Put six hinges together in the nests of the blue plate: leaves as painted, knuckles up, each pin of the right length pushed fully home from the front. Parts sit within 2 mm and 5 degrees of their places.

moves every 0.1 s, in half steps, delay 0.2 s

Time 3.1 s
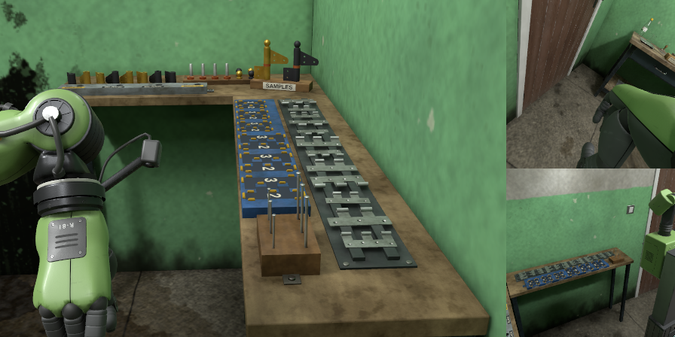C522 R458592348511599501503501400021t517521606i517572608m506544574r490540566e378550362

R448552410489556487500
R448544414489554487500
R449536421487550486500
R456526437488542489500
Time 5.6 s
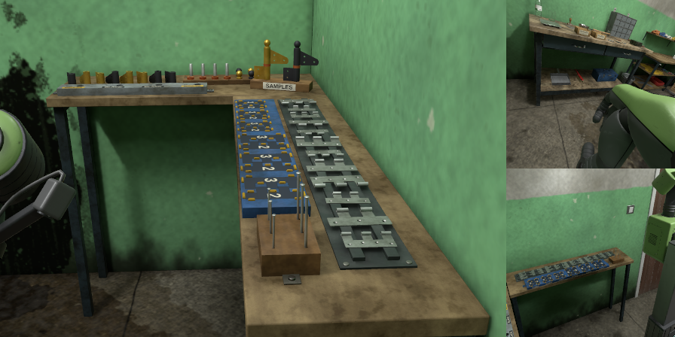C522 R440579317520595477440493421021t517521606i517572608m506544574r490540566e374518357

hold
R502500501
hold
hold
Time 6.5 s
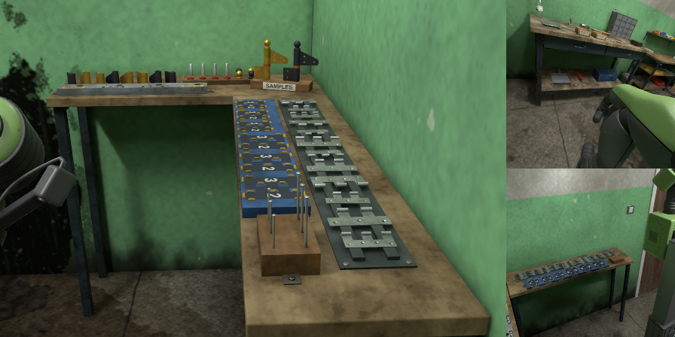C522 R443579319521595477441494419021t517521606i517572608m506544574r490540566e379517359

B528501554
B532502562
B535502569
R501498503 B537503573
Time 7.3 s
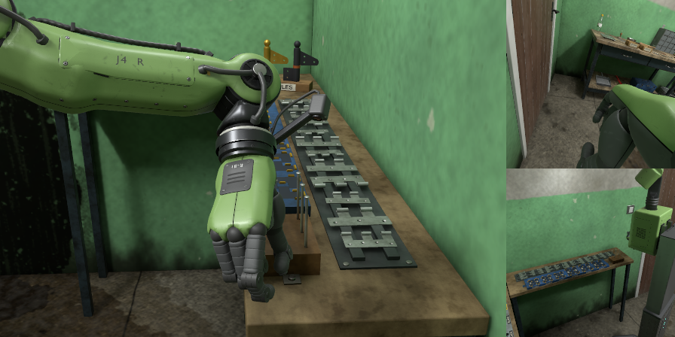C522 R511579375527595486475493403021t517521606i517572608m506544574r490540566e439517390

B533502565
B530502557
B526502549
B520501540
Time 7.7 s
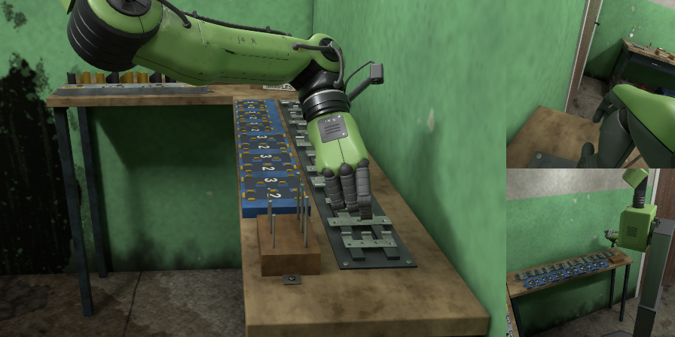C522 R538579417529595492495493400021t517521606i517572608m506544574r490540566e463517415

R498500499 B514501527
B508501517
R497500494
hold
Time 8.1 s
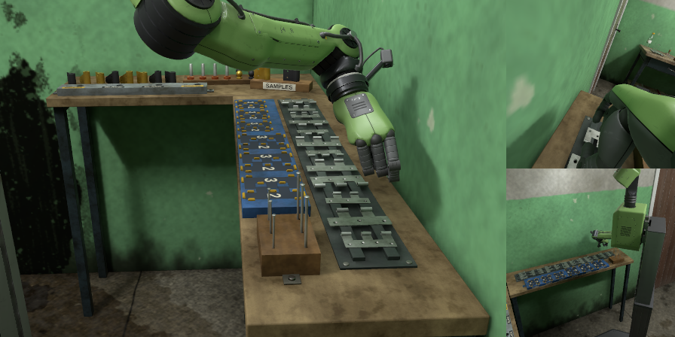C522 R548579441530595495506493400021t517521606i517572608m506544574r490540566e473517428

hold
hold
hold
R496508503 B500500500
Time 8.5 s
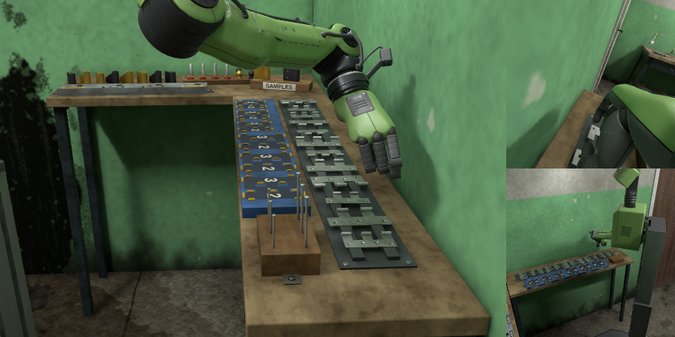C522 R548579440530595496507493400021t517521606i517572608m506544574r490540566e473517428

R488516501502500501500
R482524500504500502500
R479532498504500502500
R476542499505500503500
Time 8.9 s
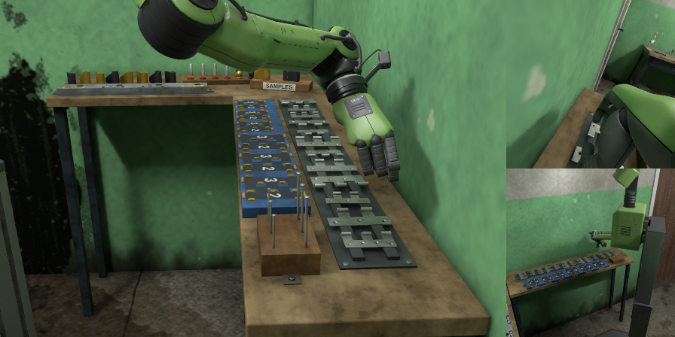C522 R547581441530595497507494400021t517521606i517572608m506544574r490540566e471518428

R471550499505500503500
R476546499504500505500
R482540500503500506500
R488530501502500505500
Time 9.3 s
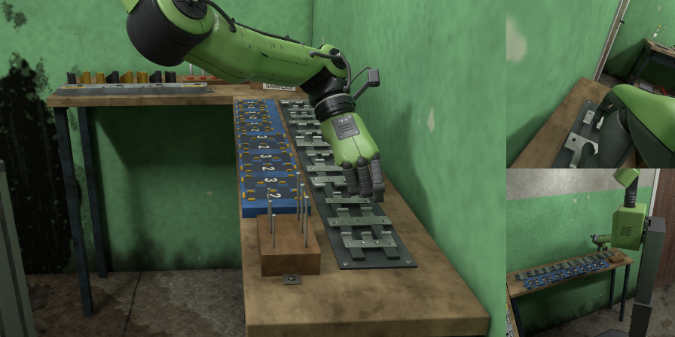C522 R541591440528596500507498400021t517521606i517572608m506544574r490540566e467520428

R493524501501500507500
R497520501501500507500
R499516502499500506500
R499512502500500504500
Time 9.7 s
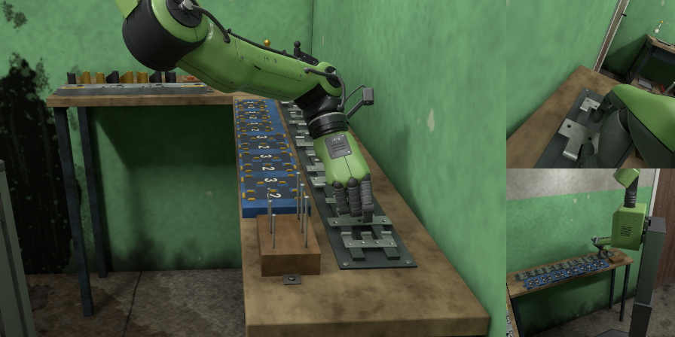C522 R539597440523597501507500400021t517521606i517572608m506544574r490540566e467522432

R500510500
R500504500499500502500
hold
hold
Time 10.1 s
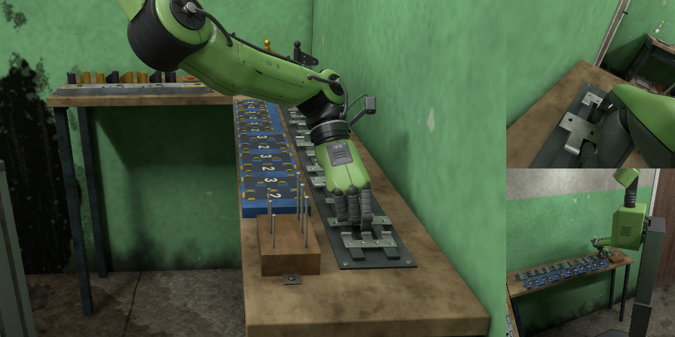C522 R539600440520598501507500400021t517521606i517572608m506544574r490540566e468522434

Rt500504500i500496500
Rt501505500i501495500
hold
Ri501495500
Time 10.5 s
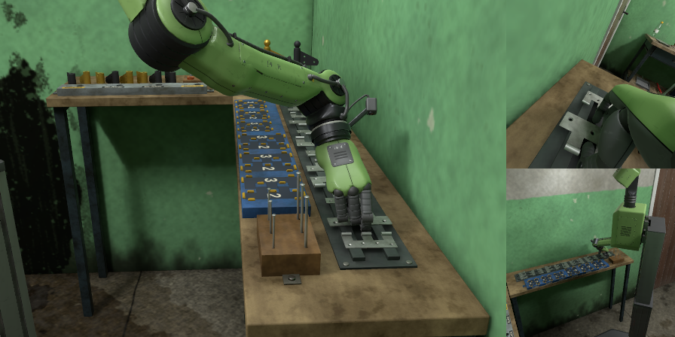C522 R539600441519598501507500400017t517524606i517569608m506544574r490540566e468522434

Rt500502500i500495500
Ri500495500
Rt500499500i500499500
Rt500501499i500498499m500500499r500500499
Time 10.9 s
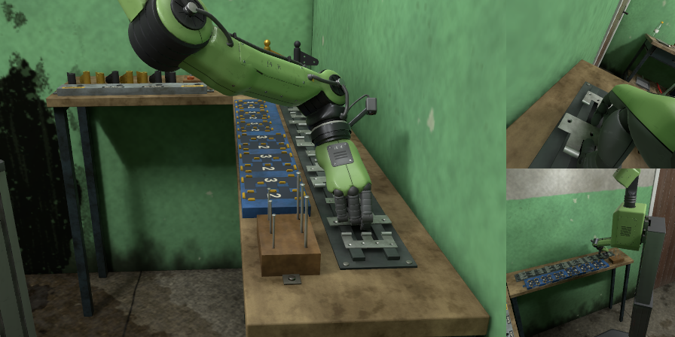C522 R539600441519598501507500400013t517526607i518564608m506544574r490540566e468522434

Rt500503498i501497498m500500497r500500497
Rt500503499
Rt500504499i501495499m500500497r500500497
Rm500500497r500500497
Ri500495498m500500497
Rm500500497r500500497
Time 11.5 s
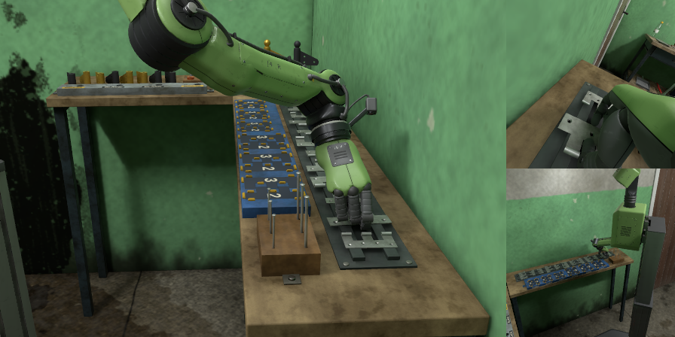C522 R539600441519598501507500400012t517527607i518565608m506544570r490540563e468522434

R500498500501500498500
R500492500500500496500m500500497r500501498
R501482498499500493500
R497476501500500491500
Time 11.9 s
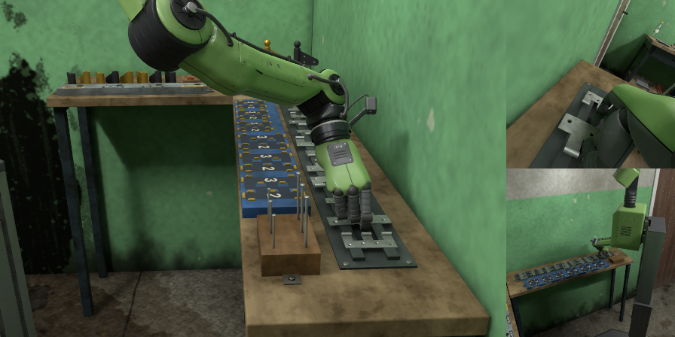C522 R539599441520598501507500400012t517527607i517565608m506544567r490540559e467522433

R486472513501500494500i501495498m500501499r500501498
R472472528502500496500
R446478546504498502500
R422484559507498508500
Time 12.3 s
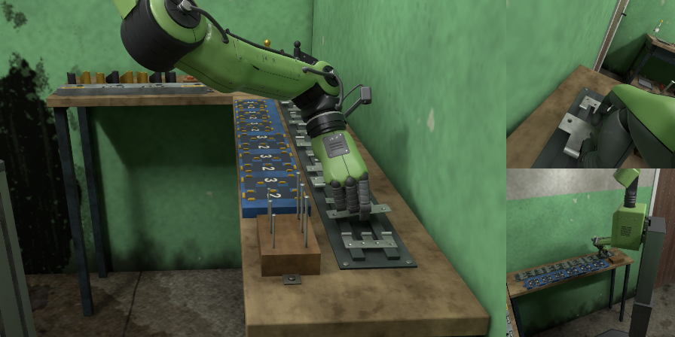C522 R537594443525597502507500400012t517527607i517565608m506544565r490542558e465522428

R408484556506500510500
R401482543507502508500
R402484528508502506500
R412488517509500505500
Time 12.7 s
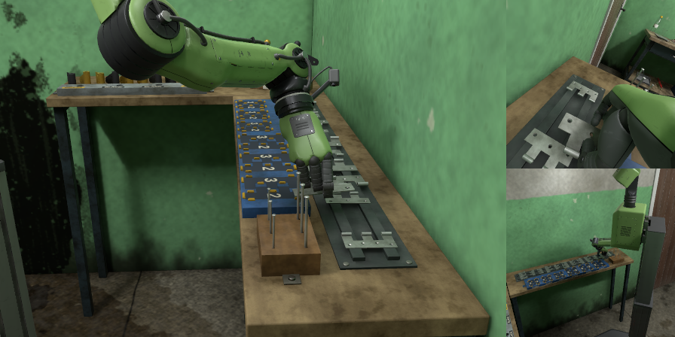C522 R520590454521598506507505400013t517527607i518565608m506545565r490542557e455525426

R431492511507500504500
R451496508504498505500
R474500507
R493500505
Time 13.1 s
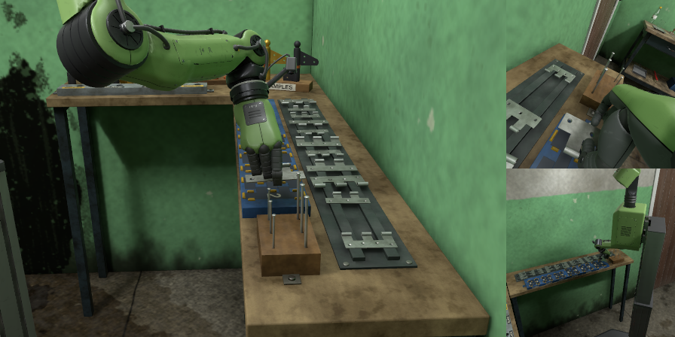C522 R503587457518598511507510401013t517527607i518565608m506545565r490542557e446526421

hold
R499500502
B501500500
R499500502500500500500 B509500499
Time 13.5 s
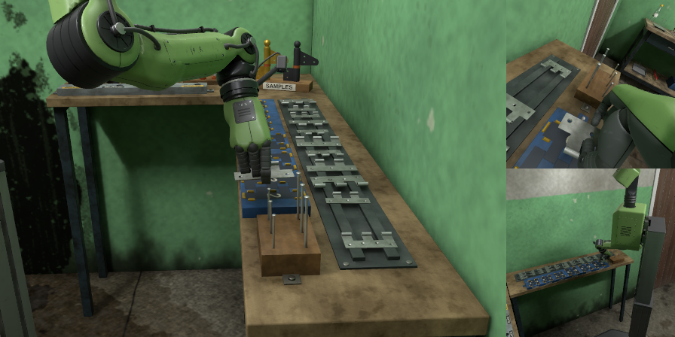C522 R501587458517598512508511401013t517527607i518565608m506545565r490542557e445526421

B520500498
R503502504 B526500497
B520500497
hold
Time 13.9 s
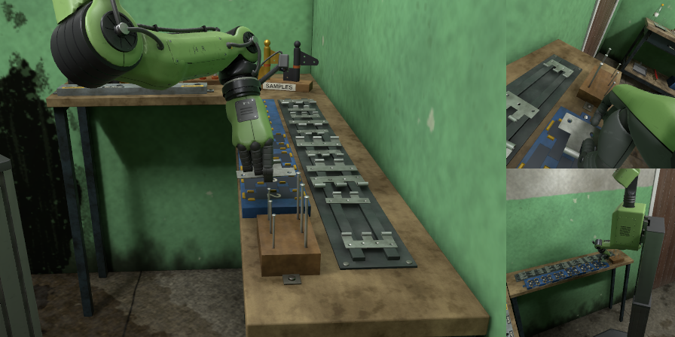C522 R504587462517598513508512401013t517527607i518565608m506545565r490542557e450526426

hold
hold
hold
hold
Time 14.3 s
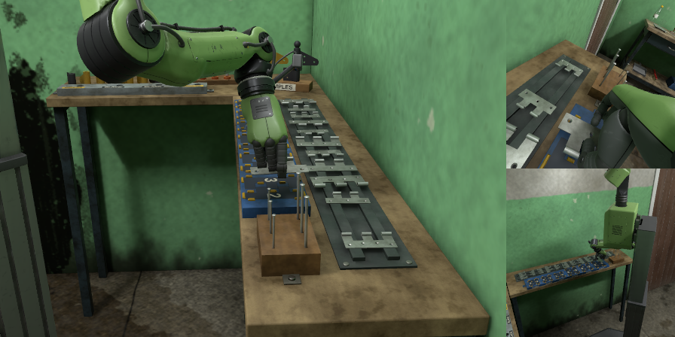C522 R506587464517598512507511401013t517527607i518565608m506545565r490542557e451526427

hold
hold
hold
hold
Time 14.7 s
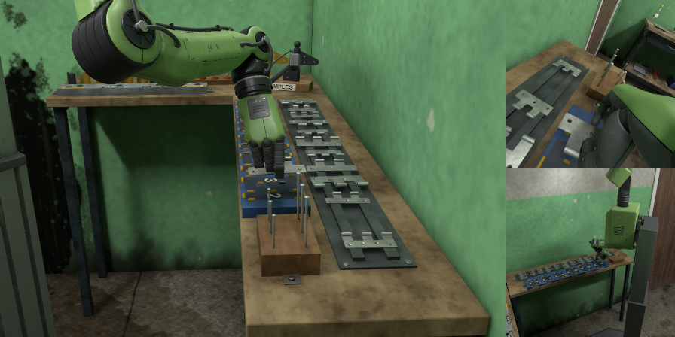C522 R507587465517598512507511401013t517527607i518565608m506545565r490542557e451526427

hold
R501506498500502500500
R498514490501504498500
R493522483501504498500
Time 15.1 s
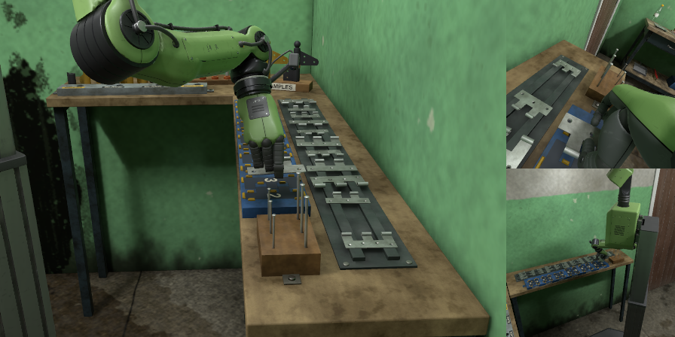C522 R506587464517598512507511401013t517527607i518565608m506545565r490542557e451526427

R492526480501504498500
R496526487
R498520495502502501500
R499516497
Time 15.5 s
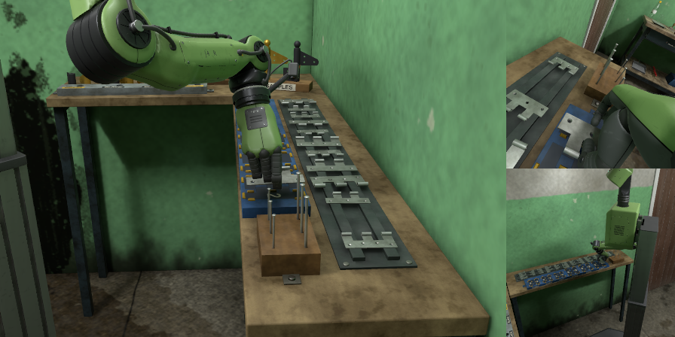C522 R505592460519598512504512401013t517527607i518565608m506545565r490542557e449525426

R500512500499500502500
R500510500
R499506502499500502500
hold
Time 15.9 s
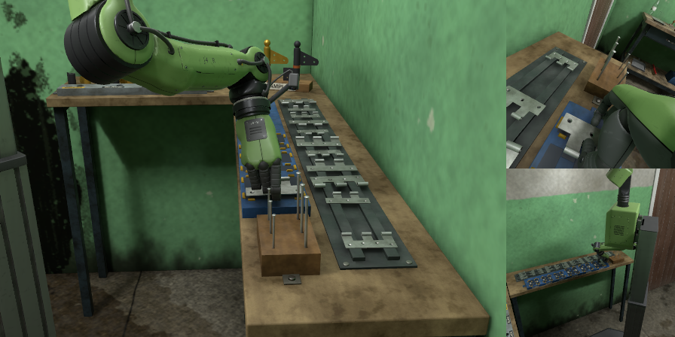C522 R505596460517598512503512401013t517527607i518565608m506545565r490542557e449526427

R500500500500500500500
hold
hold
Ri500496499
Rt500501500i500499500
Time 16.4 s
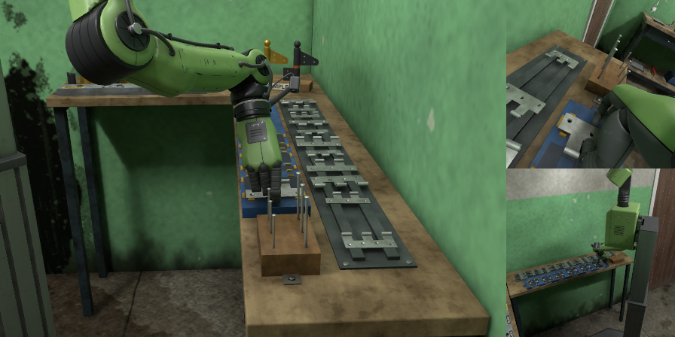C522 R505596460517598512503512401013t517527607i518565608m506545565r490542557e449526427

Rt500499500i500501500
Rt500497500i500502500
Rt500496500i500504500
Ri499505500m500499503r500499503
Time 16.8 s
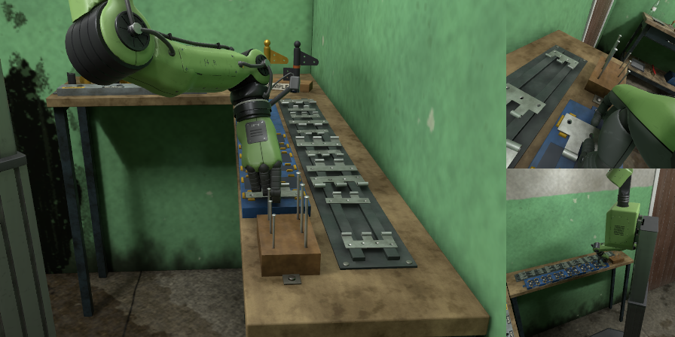C522 R505596460517598512503512401014t517526607i517565608m506545565r490542557e449526427

Rm500499505r500499505
Rt500499499m500499507r500499505
Ri500501499m500500506r500499505
R500498500m500500504r500499504
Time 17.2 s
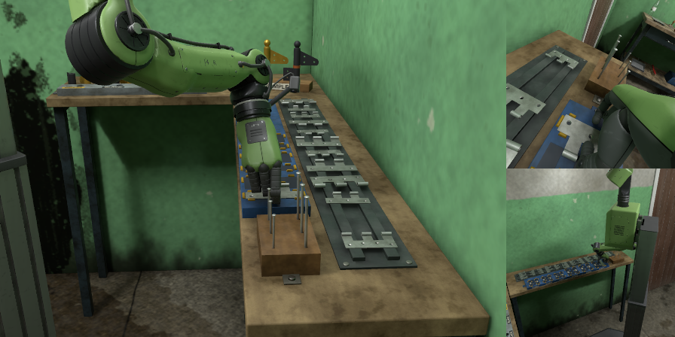C522 R505596460517598512503512401019t517523607i517570608m506544569r490541561e449526427

R499492502501500498500
R499484502m500500501r500500502
R501478498500500496500t500501500m500500501
R515476492497502492500t499503500i500498500m500500499r500501500
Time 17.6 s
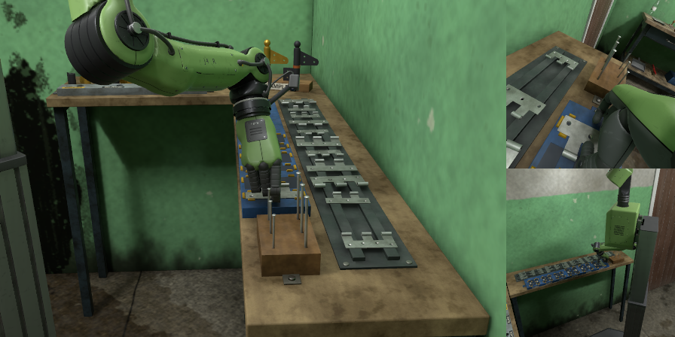C522 R505594460518598512503512401019t517523606i517571607m506544573r490540565e449526427

R536474487496504491500t500502500m500500501r500500501
R568480486491508491500t500502500m500500499r500500499
R593488486489514492500m500500501r500500501
R601490488489518492500i500498500r500500499
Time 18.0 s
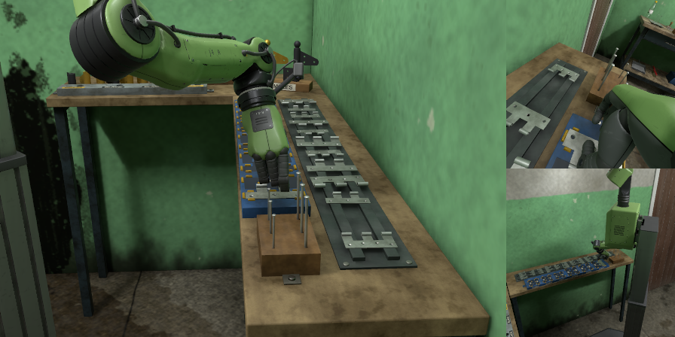C522 R513590458525597508501508400016t517525606i517569607m506544574r490540566e454524426

R592488487490518493500t500499500i500500501r500500501
R569486489493514496500t500499500
R547486493495508497500i500501500
R523492494498504499500
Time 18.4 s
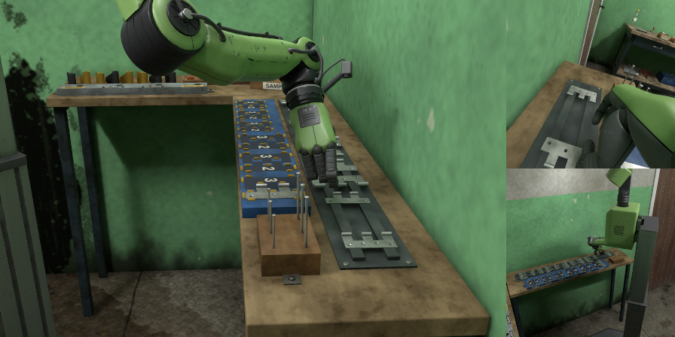C522 R533587455529596498488501401016t517525606i517569608m506544574r490540566e468524435

hold
R500498500
R500498500500500500500
B499500501
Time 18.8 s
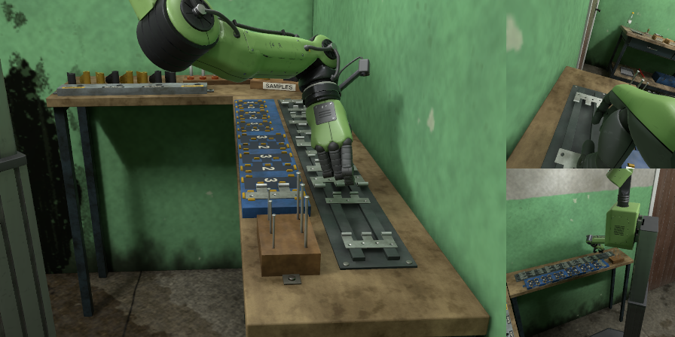C522 R536586454529596496487500401017t517525606i517569608m506544574r490540566e470523437

B492500511
B481500528
R496498500 B471499543
B469499547
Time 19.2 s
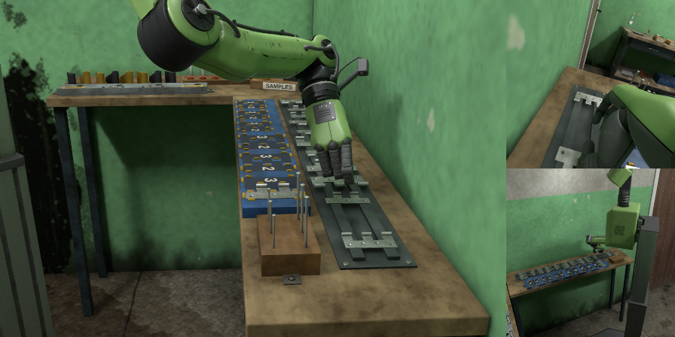C522 R535587457529596497490500401017t517525606i517569608m506544574r490540566e469523437

B476499536
B489500516
R507504504
hold
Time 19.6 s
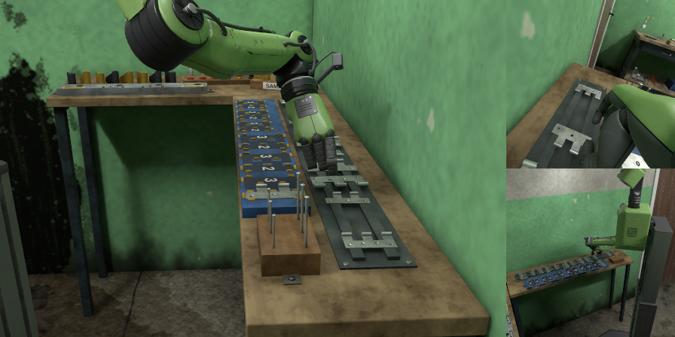C522 R529586463530595500501500400017t517525606i517569608m506544574r490540566e467523438

hold
hold
hold
hold
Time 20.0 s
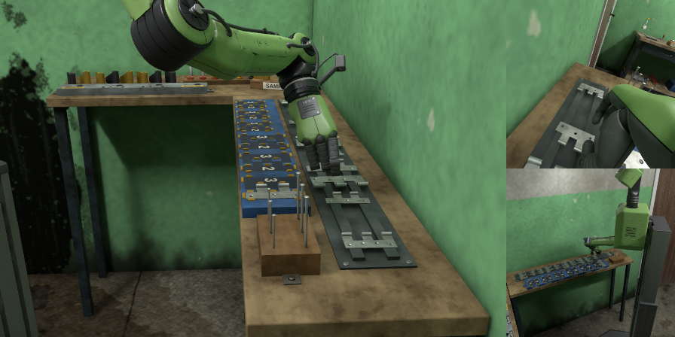C522 R530586463529596500500500400017t517525606i517569608m506544574r490540566e467523438

hold
hold
hold
R505504496
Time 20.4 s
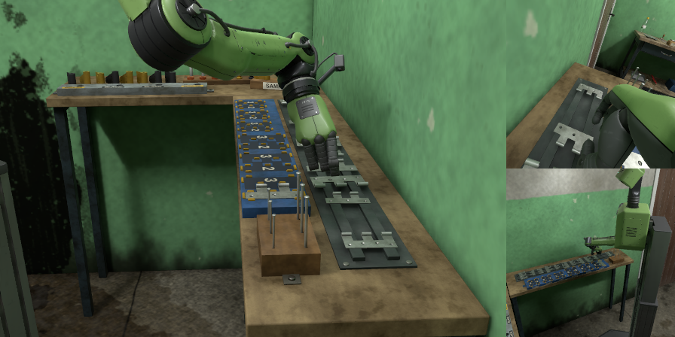C522 R531587463529596500500500400017t517525606i517569608m506544574r490540566e467523437

R511512492
R521520491
R524526488499500502500
R523530487500500504500
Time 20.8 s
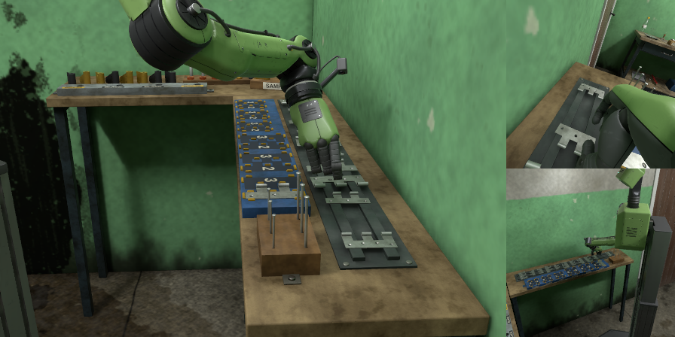C522 R533589462529596500500500400017t517525606i517569608m506544574r490540566e468523439

R517532489500500504500
R511528492500500504500
R506522497500500504500
R501518498499500506500
